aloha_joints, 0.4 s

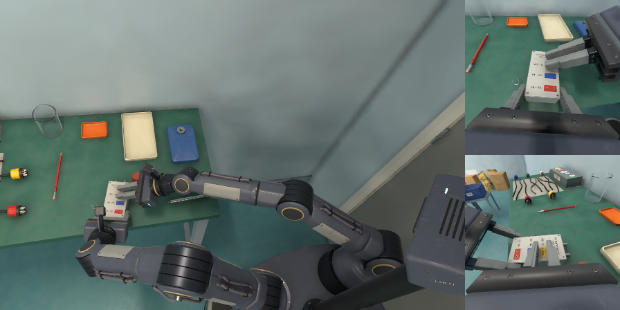R joints -56 86 -5 34 30 21 138, 472 496 61, 27 82 -50, 95 -32 0, 16. L joints 59 20 -1 98 56 52 -120, 417 529 34, 73 -25 -64, -32 -95 0, 66. Torso joints 429. Camera -32 487 1085, 45 -31 -84, -31 -93 17
[1.036, 0.345, -0.022, 1.702, 0.969, 0.899, -2.091, 0.60, -0.983, 1.503, -0.089, 0.599, 0.520, 0.359, 2.415, 0.14, 0.429]

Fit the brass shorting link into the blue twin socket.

[1.039, 0.350, -0.020, 1.704, 0.977, 0.896, -2.102, 0.51, -0.982, 1.502, -0.089, 0.600, 0.520, 0.360, 2.415, 0.00, 0.429]
